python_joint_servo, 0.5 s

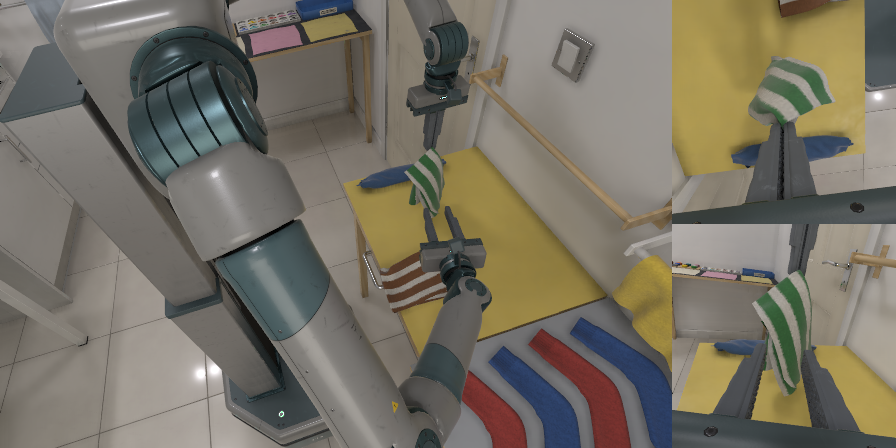R joints 14 45 -53 98 140 -30 -109, 479 -76 939, 27 95 -17, 96 -27 1, 40. L joints 95 21 -120 108 85 -65 -3, 531 84 1017, 0 5 -100, -100 1 0, 2. Torso joints 906. Base. Camera 132 -585 1641, 12 63 -77, 95 -30 -9
right.servo_j([0.244, 0.779, -0.931, 1.705, 2.450, -0.532, -1.906])
right.gripper.move(0.040)
left.servo_j([1.651, 0.363, -2.092, 1.889, 1.476, -1.133, -0.051])
left.gripper.move(0.002)
torso.move(0.906)
base.move(0.000, 0.000, 0.000)

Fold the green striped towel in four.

right.servo_j([0.245, 0.781, -0.932, 1.708, 2.450, -0.529, -1.904])
left.servo_j([1.575, 0.608, -2.024, 1.954, 1.468, -0.865, -0.241])
left.gripper.move(0.004)
torso.move(0.905)
